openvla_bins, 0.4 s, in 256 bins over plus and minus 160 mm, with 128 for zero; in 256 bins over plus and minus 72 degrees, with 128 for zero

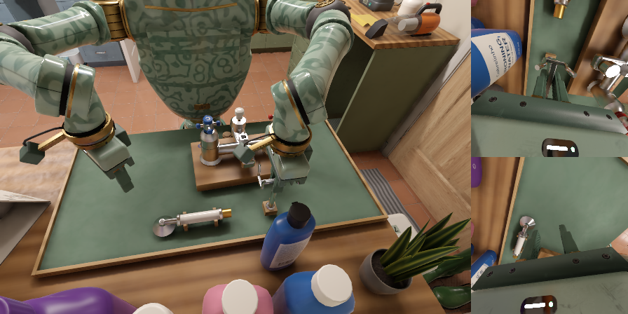R -233 44 483, -2 65 76, -75 -51 41, 39. L 87 56 505, -2 65 76, -17 -75 64, 13. Base. Camera 1440, 3 -65 -76

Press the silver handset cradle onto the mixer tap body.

128 128 128 128 128 128 90 128 122 121 128 128 128 0 128 128 128
